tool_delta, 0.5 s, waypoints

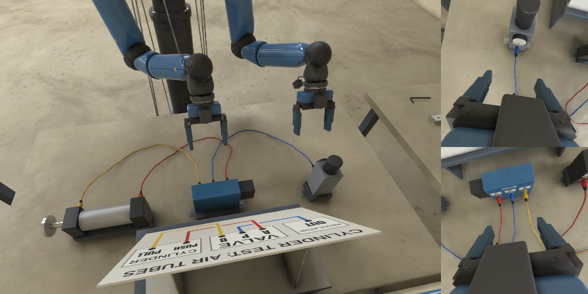R -41 588 455, 9 87 -48, -99 0 -17, 94. L 295 589 514, 9 87 -49, -99 0 -17, 94. Base. Camera 747, 0 80 60, 100 0 0

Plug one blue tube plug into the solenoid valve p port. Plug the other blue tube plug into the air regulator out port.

done
